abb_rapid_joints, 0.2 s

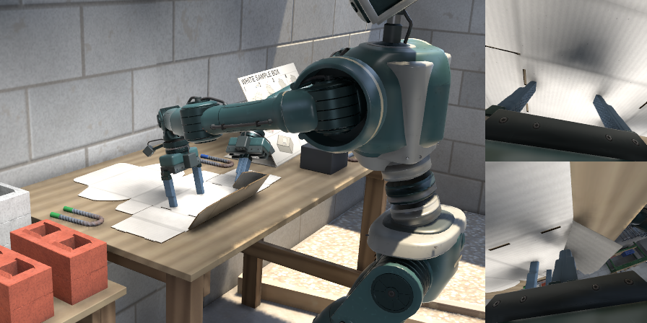R joints 86 41 -114 92 -47 45 -67, 439 -86 825, -15 65 -75, -99 -5 16, 0. L joints 75 3 -92 45 -89 89 -137, 524 40 797, -25 0 -97, 1 -100 0, 110. Torso joints 367. Base. Camera -424 1324 1398, 50 -82 -30, -85 -53 4
T_ROB_R: MoveAbsJ [86.1,41.3,-114.5,92.0,-47.0,44.7,-66.7], vmax, fine, tool0;
T_ROB_R: g_MoveTo 0.0;
T_ROB_L: MoveAbsJ [75.4,3.2,-91.8,45.3,-88.6,88.6,-137.5], vmax, fine, tool0;
T_ROB_L: g_MoveTo 109.8;
Set_torso [366.8];
Set_base [0.0,0.0,0.0];

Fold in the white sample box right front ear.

T_ROB_R: MoveAbsJ [86.5,47.0,-113.8,94.5,-49.9,42.8,-71.2], vmax, fine, tool0;
T_ROB_R: g_MoveTo 0.2;
T_ROB_L: MoveAbsJ [74.0,2.7,-92.2,43.7,-88.7,87.7,-138.9], vmax, fine, tool0;
T_ROB_L: g_MoveTo 110.0;
Set_torso [365.8];
